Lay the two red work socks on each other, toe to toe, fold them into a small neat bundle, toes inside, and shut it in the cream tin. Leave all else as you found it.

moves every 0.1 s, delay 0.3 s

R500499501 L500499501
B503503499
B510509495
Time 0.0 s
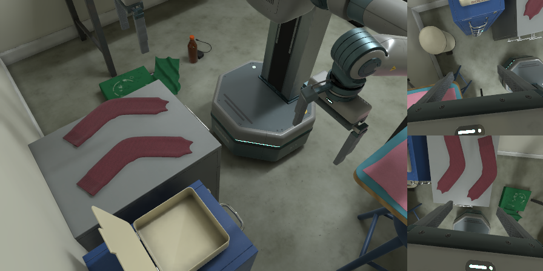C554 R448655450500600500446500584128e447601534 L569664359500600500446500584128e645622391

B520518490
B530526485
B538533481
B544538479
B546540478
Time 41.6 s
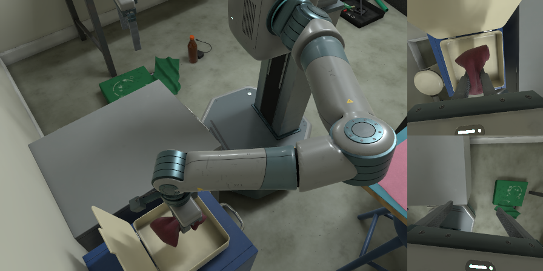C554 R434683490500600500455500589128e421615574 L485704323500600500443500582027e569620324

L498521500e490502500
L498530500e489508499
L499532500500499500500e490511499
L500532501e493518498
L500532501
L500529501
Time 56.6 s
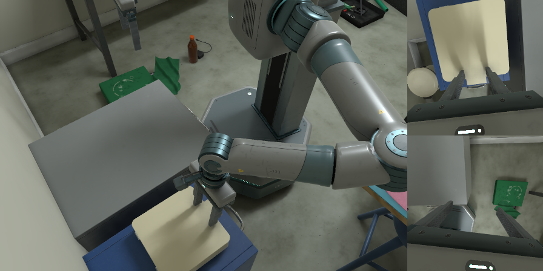C554 R434683490500600500455500589128e421615574 L500712333488599492442500582060e590629325

hold
hold
L501490500499500501510
L502475501499500501527
L507457505
L515447512499500501519
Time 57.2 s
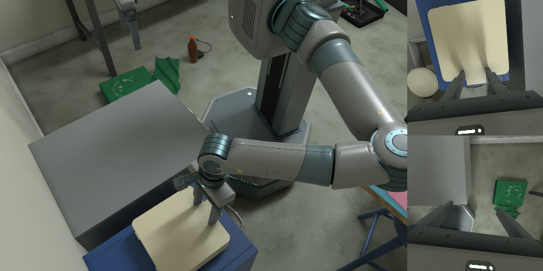C554 R434683490500600500455500589128e421615574 L500712333489599492442500582063e590629325

L528449521499500502500
L538455528498500503516
L544462532498500503500
L544467532497500503507
L537474527
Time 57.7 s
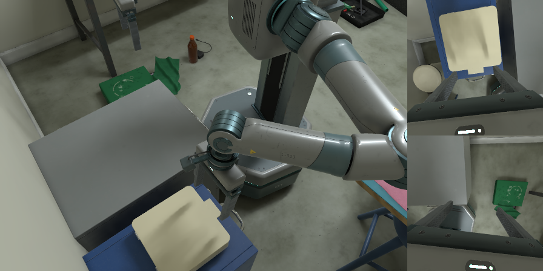C554 R434683490500600500455500589128e421615574 L506696337487599491442500582119e596629327

L528481520499500501500
L517489513
L509494507500500500500
hold
hold
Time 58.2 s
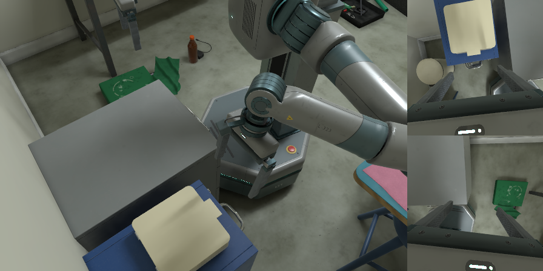C554 R434683490500600500455500589128e421615574 L521684348483598488442500582128e611635331

hold
hold
hold
hold
hold
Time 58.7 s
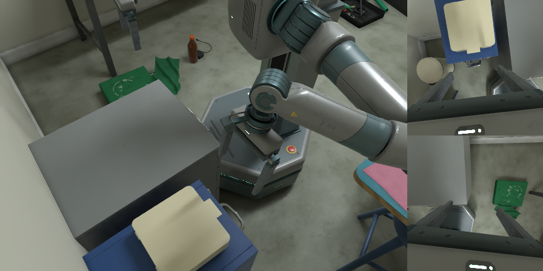C554 R434683490500600500455500589128e421615574 L522683349483598488442500582128e613636332

hold
hold
hold
hold
hold
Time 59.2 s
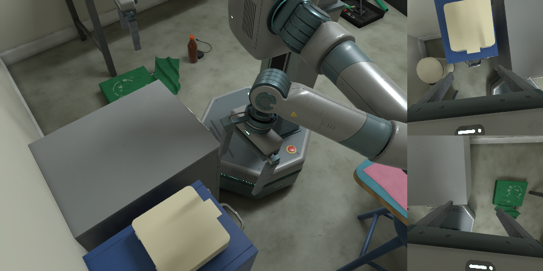C554 R434683490500600500455500589128e421615574 L522683349483598488442500582128e613636332

done
